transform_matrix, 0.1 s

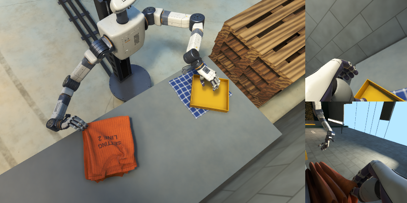R 379 -601 894, 91 38 -17, -7 54 84, 1, tips 16 38 125, 22 54 127, 4 53 127, -13 47 121, -28 49 109. L 728 113 1002, 42 5 -91, -90 -12 -42, 60, tips 15 -9 124, 21 -84 125, 4 -84 125, -12 -85 122, -28 -87 109. Base. Camera 881 -526 2006, -28 29 -91, 68 73 2
right matrix: -0.409 -0.073 0.910 0.379 0.752 0.538 0.381 -0.601 -0.517 0.840 -0.165 0.894; gripper: 0.001; thumb: 0.016 0.038 0.125; index: 0.022 0.054 0.127; middle: 0.004 0.053 0.127; ring: -0.013 0.047 0.121; little: -0.028 0.049 0.109
left matrix: 0.127 -0.899 0.419 0.728 -0.992 -0.117 0.050 0.113 0.005 -0.422 -0.906 1.002; gripper: 0.060; thumb: 0.015 -0.009 0.124; index: 0.021 -0.084 0.125; middle: 0.004 -0.084 0.125; ring: -0.012 -0.085 0.122; little: -0.028 -0.087 0.109
base: 0.000 0.000 0.000

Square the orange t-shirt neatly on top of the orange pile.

right matrix: -0.410 -0.072 0.909 0.377 0.753 0.536 0.382 -0.605 -0.515 0.841 -0.166 0.892; gripper: 0.000; thumb: 0.016 0.054 0.120; index: 0.021 0.044 0.123; middle: 0.004 0.047 0.124; ring: -0.013 0.046 0.121; little: -0.028 0.050 0.109
left matrix: 0.127 -0.899 0.419 0.728 -0.992 -0.117 0.050 0.113 0.004 -0.422 -0.906 1.002
